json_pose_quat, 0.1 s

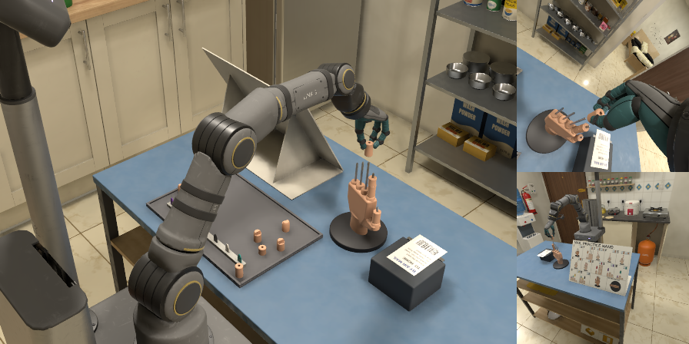R 629 50 272, 0 0 -100, 96 -29 0, 10, tips 13 27 105, 20 48 106, 5 51 105. Base. Camera -356 -737 1111, 52 61 -59, 76 -65 0
{"arm": {"position": [0.629, 0.050, 0.272], "rotation": [0.003, -0.804, -0.595, 0.000], "gripper": 0.010, "thumb": [0.013, 0.027, 0.105], "index": [0.020, 0.048, 0.106], "middle": [0.005, 0.051, 0.105]}, "base": [0.000, 0.000, 0.000]}

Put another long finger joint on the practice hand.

{"arm": {"position": [0.633, 0.046, 0.266], "rotation": [-0.002, -0.806, -0.592, -0.001], "gripper": 0.000, "thumb": [0.014, 0.036, 0.103], "index": [0.019, 0.043, 0.104], "middle": [0.005, 0.048, 0.104]}}
